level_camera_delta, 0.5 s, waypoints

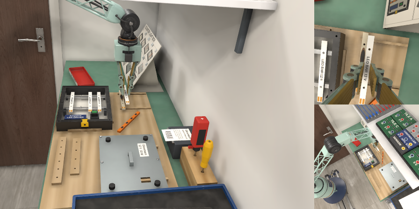R -90 659 1277, 0 100 0, 98 0 19, 15. Base. Camera 739, 5 49 87, 100 -10 0

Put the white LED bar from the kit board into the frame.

R341485444500500502485 B500500500
